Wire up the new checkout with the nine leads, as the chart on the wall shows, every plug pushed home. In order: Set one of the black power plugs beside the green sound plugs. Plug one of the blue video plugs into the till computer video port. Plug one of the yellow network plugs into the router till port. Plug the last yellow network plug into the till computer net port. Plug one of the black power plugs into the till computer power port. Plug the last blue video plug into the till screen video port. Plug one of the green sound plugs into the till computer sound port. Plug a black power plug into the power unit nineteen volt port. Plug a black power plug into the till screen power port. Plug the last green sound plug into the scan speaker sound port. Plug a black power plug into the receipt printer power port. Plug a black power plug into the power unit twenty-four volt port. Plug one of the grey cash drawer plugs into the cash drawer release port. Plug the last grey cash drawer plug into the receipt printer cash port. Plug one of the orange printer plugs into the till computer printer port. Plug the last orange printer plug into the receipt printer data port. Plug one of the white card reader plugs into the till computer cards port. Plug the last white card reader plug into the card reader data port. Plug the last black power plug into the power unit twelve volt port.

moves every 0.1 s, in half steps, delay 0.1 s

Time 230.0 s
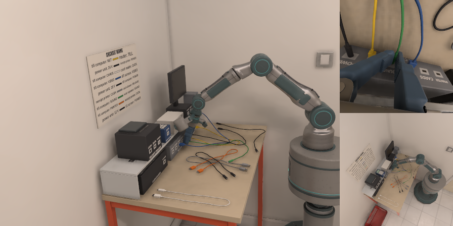C518 R513688673467594507465495407008e616579657

R502496501
hold
hold
R504500497501500503500
R505506496502500505500
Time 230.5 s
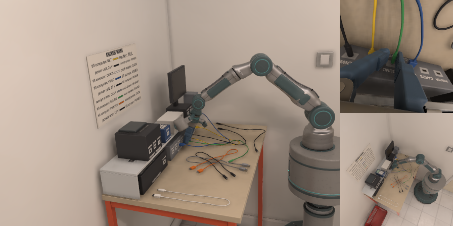C518 R512688673467594507465494407018e616579657

R509508496503502506500
R510506499503502506500
hold
hold
R502498501
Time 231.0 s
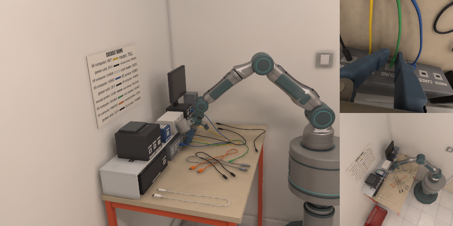C518 R514690673463592509464495407018e617578656

R502498501500500500482
hold
R503498502
hold
hold
